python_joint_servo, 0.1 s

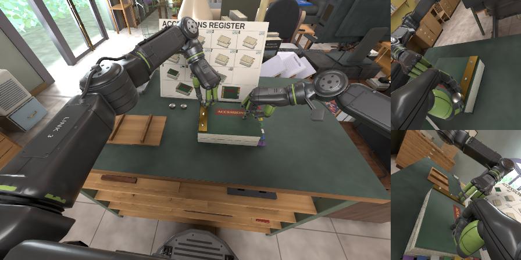R joints 81 53 -80 96 126 -49 -51, 496 -116 69, 8 35 -93, 20 91 36, 0, tips 21 44 80, 17 49 125, 6 44 75, -10 40 66, -20 34 61. L joints 92 4 -80 32 120 -103 -97, 547 32 80, 1 -1 -100, 66 76 0, 16, tips 15 -32 124, 24 -63 125, 6 -65 126, -11 -43 56, -22 -42 51. Torso joints 330. Base. Head 7 49. Camera 98 8 435, 65 8 -75, 12 -99 0
right.servo_j([1.415, 0.930, -1.395, 1.672, 2.197, -0.859, -0.883])
right.gripper.move(0.000)
right.move_thumb(0.021, 0.044, 0.080)
right.move_index(0.017, 0.049, 0.125)
right.move_middle(0.006, 0.044, 0.075)
right.move_ring(-0.010, 0.040, 0.066)
right.move_little(-0.020, 0.034, 0.061)
left.servo_j([1.609, 0.068, -1.402, 0.555, 2.093, -1.800, -1.689])
left.gripper.move(0.016)
left.move_thumb(0.015, -0.032, 0.124)
left.move_index(0.024, -0.063, 0.125)
left.move_middle(0.006, -0.065, 0.126)
left.move_ring(-0.011, -0.043, 0.056)
left.move_little(-0.022, -0.042, 0.051)
torso.move(0.330)
base.move(0.000, 0.000, 0.000)
head.move(0.120, 0.852)

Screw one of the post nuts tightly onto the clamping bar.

right.servo_j([1.405, 0.926, -1.407, 1.669, 2.187, -0.858, -0.887])
right.move_index(0.017, 0.048, 0.125)
right.move_middle(0.006, 0.043, 0.074)
left.servo_j([1.611, 0.056, -1.402, 0.528, 2.092, -1.808, -1.695])
left.gripper.move(0.001)
left.move_thumb(0.014, -0.043, 0.121)
left.move_index(0.023, -0.056, 0.123)
left.move_middle(0.006, -0.056, 0.123)
left.move_ring(-0.010, -0.043, 0.056)
left.move_little(-0.021, -0.041, 0.052)
